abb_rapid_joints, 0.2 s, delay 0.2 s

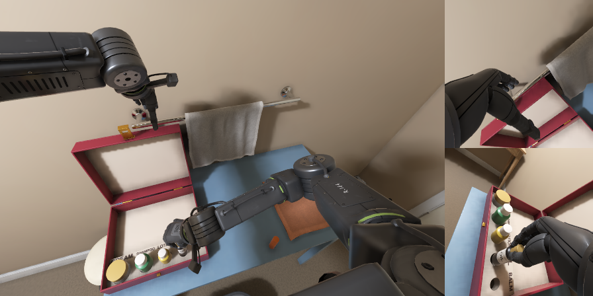R joints 58 27 -102 120 25 -56 48, 332 56 122, 0 0 -100, 50 87 0, 9, tips 13 28 105, 20 47 105, 5 53 106, -9 36 47, -18 35 43. L joints 120 23 -109 97 80 -69 76, 568 39 432, 0 0 -100, -100 0 0, 81, tips 13 10 103, 18 -89 104, 3 -90 105, -11 -90 102, -24 -88 86. Torso joints 766. Base. Camera 132 -23 718, 67 -20 -72, -28 -96 0
T_ROB_R: MoveAbsJ [58.2,26.5,-101.5,120.0,25.3,-56.3,48.2], vmax, fine, tool0;
T_ROB_R: g_MoveTo 9.3;
T_ROB_R: Set_thumb [12.8,28.0,104.8];
T_ROB_R: Set_index [19.6,46.9,105.3];
T_ROB_R: Set_middle [4.5,52.9,106.0];
T_ROB_R: Set_ring [-8.9,35.6,47.1];
T_ROB_R: Set_little [-18.2,34.8,43.0];
T_ROB_L: MoveAbsJ [119.6,23.5,-109.1,96.9,80.0,-69.2,76.4], vmax, fine, tool0;
T_ROB_L: g_MoveTo 80.6;
T_ROB_L: Set_thumb [12.7,10.3,103.3];
T_ROB_L: Set_index [17.7,-89.0,104.3];
T_ROB_L: Set_middle [3.3,-89.5,105.2];
T_ROB_L: Set_ring [-10.5,-90.1,102.1];
T_ROB_L: Set_little [-23.6,-87.9,85.7];
Set_torso [766.0];
Set_base [0.0,0.0,0.0];

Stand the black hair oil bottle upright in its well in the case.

T_ROB_R: MoveAbsJ [55.3,26.7,-102.2,120.9,16.7,-57.7,49.8], vmax, fine, tool0;
T_ROB_R: g_MoveTo 0.0;
T_ROB_R: Set_thumb [14.3,44.8,98.9];
T_ROB_R: Set_index [17.9,39.3,102.2];
T_ROB_R: Set_middle [4.5,42.9,102.0];
T_ROB_R: Set_ring [-9.1,35.8,46.8];
T_ROB_R: Set_little [-17.8,34.8,43.1];
Set_base [-0.2,0.0,0.0];
